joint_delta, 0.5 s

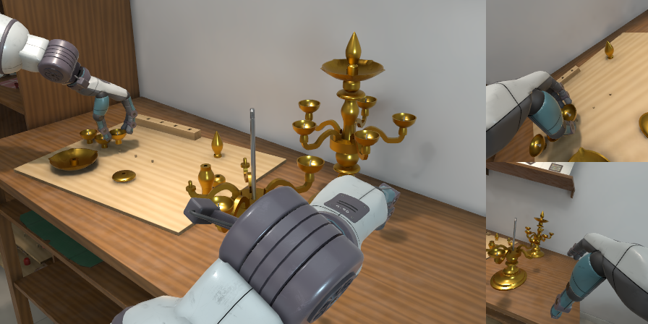R joints 28 44 34 112 85 -79 -9, 603 -498 277, 29 43 -86, 88 23 41, 119, tips 21 -14 152, 30 130 154, 6 130 155. L joints 112 83 -109 110 45 -46 64, 667 523 76, 5 0 -100, -96 -26 -5, 42, tips 22 -26 153, 34 -89 155, 9 -88 155. Torso joints 470. Base. Camera 236 -939 664, 44 79 -42, 86 -50 -3

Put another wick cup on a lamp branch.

R500500500499500500499500t500500500i500500500m500500500 L505494522542499449521485t500489498i499506499m500507498 B500500500
